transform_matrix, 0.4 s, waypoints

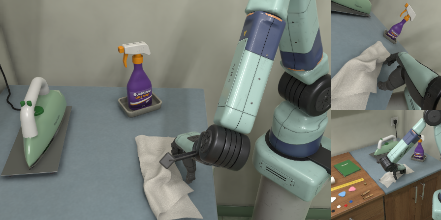R 126 366 35, 17 -7 -98, 90 -39 18, 62, tips 15 11 125, 23 87 125, 6 90 125, -10 40 66, -22 39 59. Camera -288 812 635, 60 -56 -57, -68 -73 0
matrix: 0.400 0.902 0.165 0.126 0.917 -0.394 -0.067 0.366 0.005 0.178 -0.984 0.035; gripper: 0.062; thumb: 0.015 0.011 0.125; index: 0.023 0.087 0.125; middle: 0.006 0.090 0.125; ring: -0.010 0.040 0.066; little: -0.022 0.039 0.059

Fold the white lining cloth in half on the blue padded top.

matrix: 0.358 0.925 0.125 0.120 0.934 -0.355 -0.049 0.368 -0.001 0.134 -0.991 0.039; gripper: 0.046; thumb: 0.015 0.016 0.124; index: 0.023 0.076 0.125; middle: 0.006 0.078 0.125; little: -0.021 0.039 0.059
